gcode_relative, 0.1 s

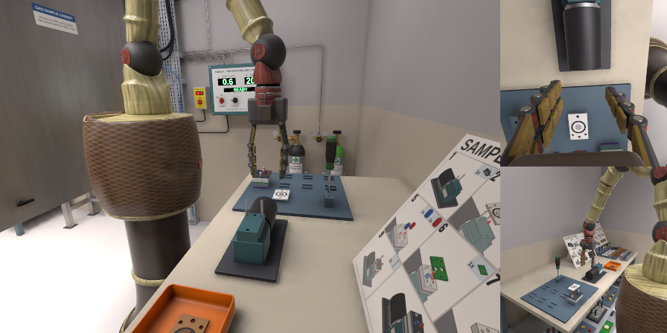R 448 -287 149, -1 0 -100, -97 22 1, 62. Camera 426 -908 336, -4 96 -28, 100 3 -3

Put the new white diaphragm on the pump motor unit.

G91 G1 X9.7 Y25.5 Z-7.2 A0.0 B-0.1 C0.2 S62.5
